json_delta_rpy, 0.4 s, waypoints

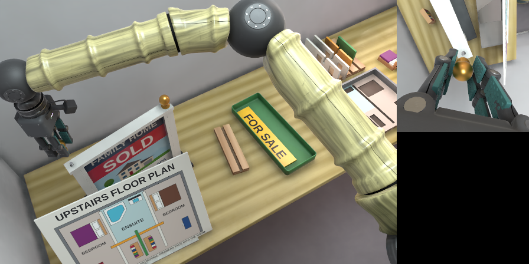R 895 -133 393, 0 0 -100, -42 91 0, 28. Base. Camera 310 143 1144, 31 -49 -81, -89 -46 -6

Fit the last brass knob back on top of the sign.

{"arm": {"position": {"x": -1.0, "y": -1.1, "z": -41.2}, "rotation": {"roll": 0.1, "pitch": 0.0, "yaw": 3.2}, "grip": 0.00}, "base": {"forward": 0.3, "left": -0.1, "turn_left": 0.0}}
